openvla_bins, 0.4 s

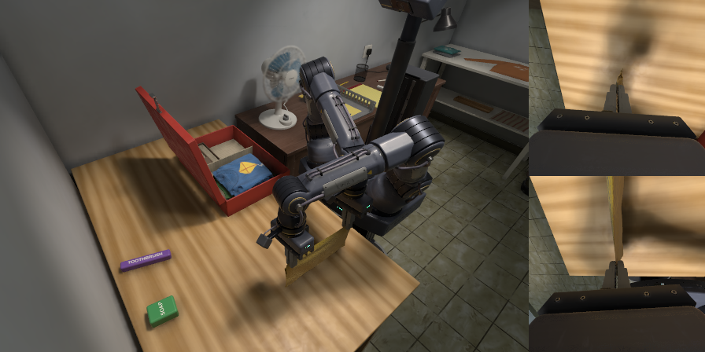R 247 143 855, 6 82 57, -60 -43 67, 2. L 72 225 756, 6 82 57, -60 -43 68, 2. Base. Camera 802, 2 -75 -66

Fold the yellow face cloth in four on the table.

120 129 141 117 133 122 9 121 129 141 118 133 122 0 128 128 128
